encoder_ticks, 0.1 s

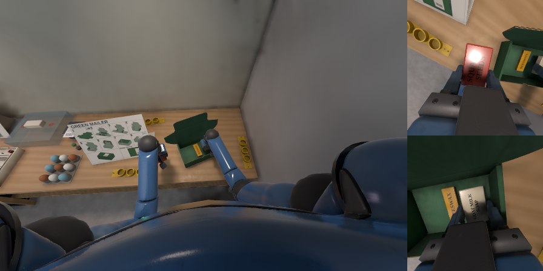R joints -15 8 83 0 -76 -1, 534 -98 58, 26 7 -96, 26 -97 0, 52. L joints -8 -3 122 -5 -108 21, 435 184 191, 19 5 -98, 26 -97 0, 55. Torso joints 787. Base. Camera 99 -10 902, 52 -8 -85, -15 -99 0
1883,2145,2993,2050,1184,2041,52,1959,2016,3431,1996,817,2288,55,787,0,0,2048

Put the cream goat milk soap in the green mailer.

1884,2147,2931,2052,1250,2038,45,1959,2015,3431,1996,817,2288,51,787,0,0,2048
